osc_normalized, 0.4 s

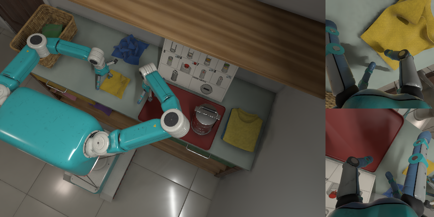R 411 -310 154, 1 0 -100, 34 94 0, 44, tips 0 -29 123, 92 0 112, 0 29 124, -93 0 111. L 436 9 41, 0 0 -100, 5 -100 0, 32, tips 0 23 123, 96 0 108, 0 -23 123, -95 0 110. Base. Camera -44 -583 1330, 31 14 -94, 40 -92 0

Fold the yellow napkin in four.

[0.000, 0.000, 0.000, 0.000, 0.000, 0.000, 0.29, 0.000, 0.000, 0.000, 0.000, 0.000, 0.000, 0.000, 0.000, 0.000, 0.000, 0.000, 0.000, -0.018, -0.004, -0.076, 0.003, 0.006, -0.046, 0.49, 0.000, 0.000, 0.000, 0.000, 0.000, 0.000, 0.000, 0.000, 0.000, 0.000, 0.000, 0.000, 0.000, 0.000, 0.000]
